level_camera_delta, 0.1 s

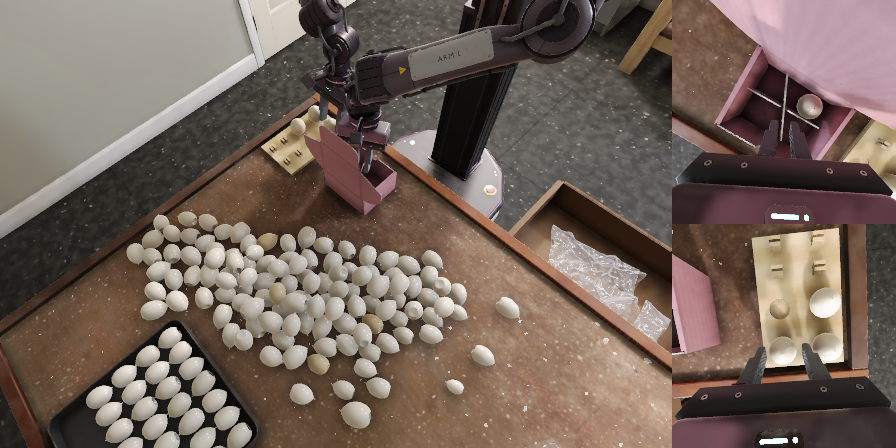R -70 789 730, -19 97 -17, -68 0 74, 50. L 6 774 572, -6 98 -20, -95 0 32, 16. Base. Camera 1590, -6 88 47, 100 7 0

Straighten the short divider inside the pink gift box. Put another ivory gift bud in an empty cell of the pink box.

R502500498500500500500 L500499500 B500500500
